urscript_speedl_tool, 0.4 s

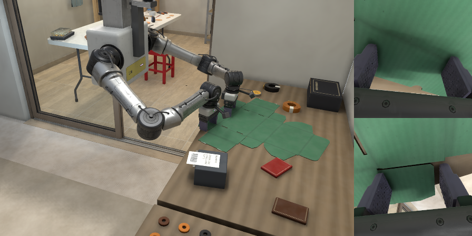R 167 725 1234, 3 100 4, -62 5 -78, 71. L 291 724 1387, 0 100 0, -36 0 -93, 94. Base. Camera 739, 1 49 87, 100 -3 0

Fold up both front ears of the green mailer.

speedl(in_tool([0.001, -0.025, 0.002, 0.00, 0.00, 0.00]), a=5) # right
rq_move(65) # right
speedl(in_tool([0.000, 0.000, 0.000, 0.00, 0.00, 0.00]), a=5) # left
rq_move(0) # left
set_base([0.000, 0.000, 0.000])
